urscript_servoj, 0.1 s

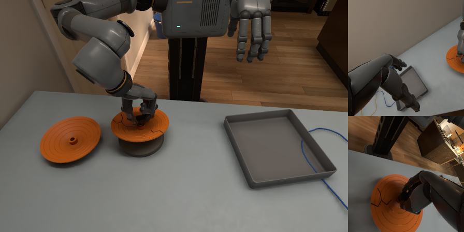R joints 63 66 -48 92 115 -93 -91, 566 -232 79, 21 -4 -98, -61 77 -16, 21, tips 16 28 123, 25 67 125, 6 64 124, -13 42 57. L joints 94 58 -58 121 76 -96 82, 520 27 276, 0 0 -100, -100 0 0, 96, tips 17 13 122, 29 -106 123, 6 -107 125, -18 -107 121. Torso joints 517. Base. Camera 976 -170 517, -68 6 -73, 9 100 0
servoj([1.0984, 1.1548, -0.8449, 1.6122, 2.0040, -1.6245, -1.5831]) # right
rq_move(199) # right
set_thumb([0.016, 0.028, 0.123]) # right
set_index([0.025, 0.067, 0.125]) # right
set_middle([0.006, 0.064, 0.124]) # right
set_ring([-0.013, 0.042, 0.057]) # right
servoj([1.6476, 1.0037, -1.0167, 2.1148, 1.3301, -1.6839, 1.4333]) # left
rq_move(0) # left
set_thumb([0.017, 0.013, 0.122]) # left
set_index([0.029, -0.106, 0.123]) # left
set_middle([0.006, -0.107, 0.125]) # left
set_ring([-0.018, -0.107, 0.121]) # left
set_torso([0.517])
set_base([0.000, 0.000, 0.0000])

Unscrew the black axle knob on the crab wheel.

servoj([1.1599, 1.0625, -0.8845, 1.5404, 1.9525, -1.8163, -1.8154]) # right
rq_move(238) # right
set_thumb([0.018, 0.039, 0.119]) # right
set_index([0.024, 0.059, 0.123]) # right
set_middle([0.006, 0.058, 0.122]) # right
set_ring([-0.013, 0.041, 0.058]) # right
servoj([1.6493, 1.0008, -1.0172, 2.1133, 1.3311, -1.6855, 1.4347]) # left
set_base([0.000, 0.000, 0.0001])
